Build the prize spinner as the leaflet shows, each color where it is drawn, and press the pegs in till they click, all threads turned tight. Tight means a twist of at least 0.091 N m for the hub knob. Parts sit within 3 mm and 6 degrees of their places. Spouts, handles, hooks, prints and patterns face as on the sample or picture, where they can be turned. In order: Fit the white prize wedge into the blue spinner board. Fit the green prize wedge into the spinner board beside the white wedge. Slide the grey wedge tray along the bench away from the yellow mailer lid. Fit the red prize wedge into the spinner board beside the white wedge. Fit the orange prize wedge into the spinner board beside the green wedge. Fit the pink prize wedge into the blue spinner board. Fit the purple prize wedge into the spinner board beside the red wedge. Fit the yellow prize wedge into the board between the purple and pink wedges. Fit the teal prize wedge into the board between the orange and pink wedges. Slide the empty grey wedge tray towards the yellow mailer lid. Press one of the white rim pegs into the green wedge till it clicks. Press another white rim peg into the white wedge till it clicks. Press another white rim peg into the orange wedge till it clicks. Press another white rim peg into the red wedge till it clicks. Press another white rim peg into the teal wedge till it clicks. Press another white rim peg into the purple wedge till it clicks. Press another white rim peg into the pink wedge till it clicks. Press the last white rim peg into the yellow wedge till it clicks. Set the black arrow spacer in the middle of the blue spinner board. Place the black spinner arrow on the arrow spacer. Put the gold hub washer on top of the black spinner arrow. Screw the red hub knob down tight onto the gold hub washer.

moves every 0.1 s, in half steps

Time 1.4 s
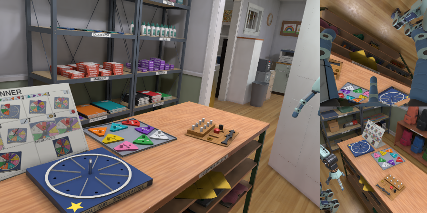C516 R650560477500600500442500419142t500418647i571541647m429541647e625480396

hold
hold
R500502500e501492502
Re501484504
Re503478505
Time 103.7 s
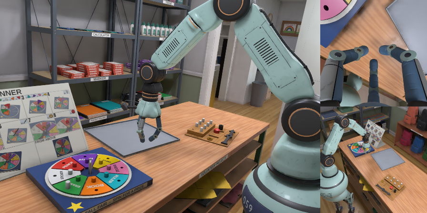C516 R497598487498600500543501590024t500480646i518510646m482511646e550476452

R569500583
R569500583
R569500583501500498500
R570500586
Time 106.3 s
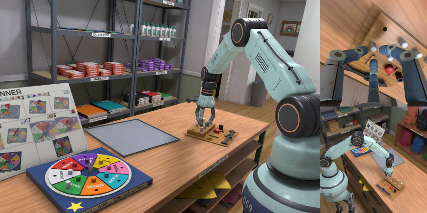C516 R565607568500600500543500590024t500480646i518510646m482511646e580494500

R501512498
R499516498
R498520499
R500522500
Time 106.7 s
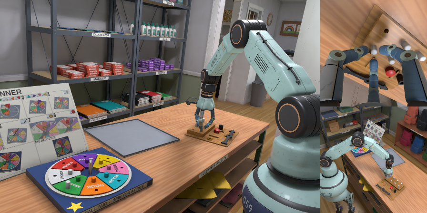C516 R565610568500600500543500590024t500480646i518510646m482511646e579495501

R500518500t500504500i496498500m504498500
R500512500
R500506500t500504500i496498500m504498500
Rt500504500i496497500m504497500
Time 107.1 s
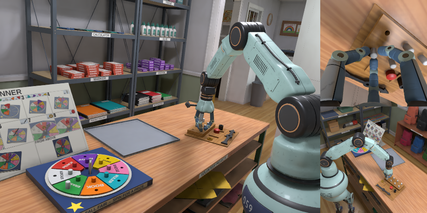C516 R565613568500600500543500590017t500484646i514509646m485509646e579497502

Rt500504500i496497500m504497500
Rt500504500m504497500
Rt500500501i498499500m502499500
Rt500505497i493496496m507496496
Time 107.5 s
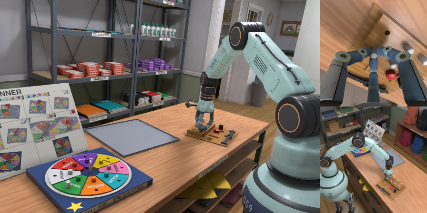C516 R565613568500600500543500590012t500486647i512507647m488507647e579497502

R500502500t500510494i486492491m514492491
Rt500515491i481489487m519489487
Ri482490488m518490488
Rt500513493i483490489
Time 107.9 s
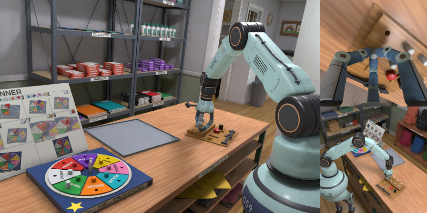C516 R565613568500600500543500590008t500488645i510507645m489506646e579497502

hold
hold
R500494500
R500486500
R500474500
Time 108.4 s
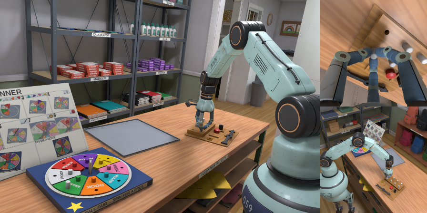C516 R565611568500600500543500590008t500488645i510507646m489506646e579496501

R499466498
R489464488
R474466475
R455470455500498500500
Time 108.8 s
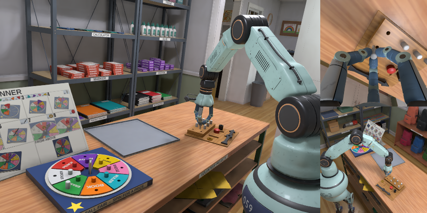C516 R561604564500600500543500590008t500488645i510507646m489506646e578491497

R437478439i484489490m518491489
R427482430500498500500
R422486424
R422486424500496500500
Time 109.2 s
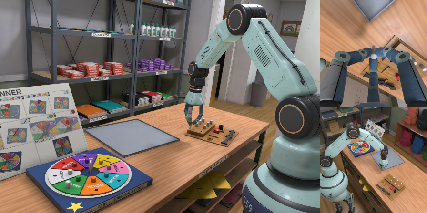C516 R546600549500600501542499591008t500488645i510506646m489506646e571484487

R422488424
R421488424498496501500
R422490424
R421492424
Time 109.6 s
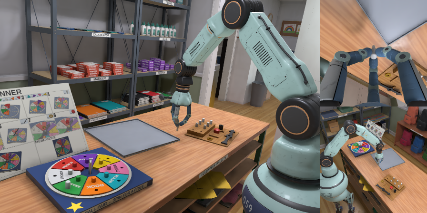C516 R529598533500600500539500592008t500488645i510506646m489506646e564479477

R422492424500498500500
R421492424500496500500
R422494424
R421496424498496501500
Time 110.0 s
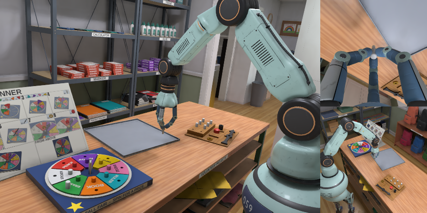C516 R511596516500600501538499593008t500488645i510506646m489506646e557478468

R422496424
R422498424500498500500
R421498424500496500500
R422500424
